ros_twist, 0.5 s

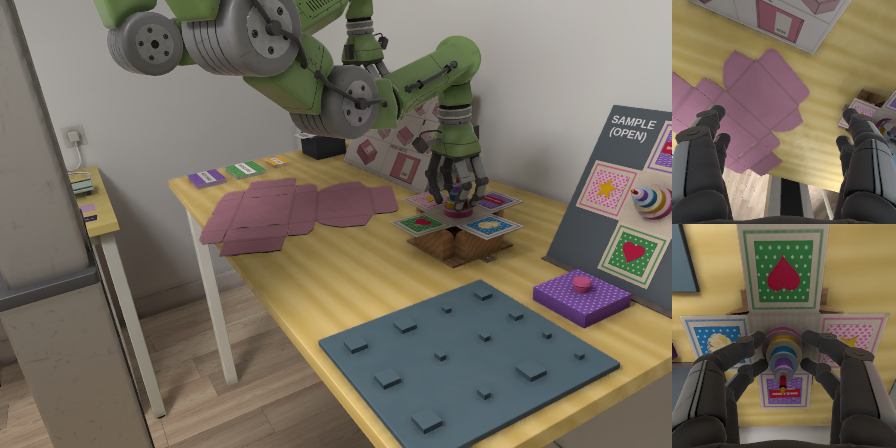R 576 -37 100, 0 0 -100, 1 100 0, 39, tips 19 -27 146, 18 28 146, -18 27 146, -18 -28 146. L 575 273 249, 0 0 -100, 31 -95 0, 126, tips 18 74 147, 18 -74 147, -18 -74 147, -18 74 147. Base. Camera -49 -779 476, 40 83 -39, 87 -48 -10

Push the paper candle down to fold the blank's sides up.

right_twist: {linear: {x: 0.002, y: -0.001, z: 0.070}, angular: {x: 0.00, y: -0.14, z: -0.01}}
right_gripper: {position: 0.030}
right_thumb: {thumb_x: 0.000, thumb_y: 0.011, thumb_z: 0.000}
right_index: {index_x: 0.000, index_y: -0.008, index_z: 0.000}
right_middle: {middle_x: 0.000, middle_y: -0.008, middle_z: 0.000}
right_ring: {ring_x: 0.000, ring_y: 0.010, ring_z: 0.000}
left_twist: {linear: {x: 0.000, y: 0.000, z: 0.000}, angular: {x: 0.00, y: 0.00, z: 0.00}}
left_gripper: {position: 0.126}
left_thumb: {thumb_x: 0.000, thumb_y: 0.000, thumb_z: 0.000}
left_index: {index_x: 0.000, index_y: 0.000, index_z: 0.000}
left_middle: {middle_x: 0.000, middle_y: 0.000, middle_z: 0.000}
left_ring: {ring_x: 0.000, ring_y: 0.000, ring_z: 0.000}
cmd_vel: {linear: {x: 0.000, y: 0.000}, angular: {z: 0.000}}
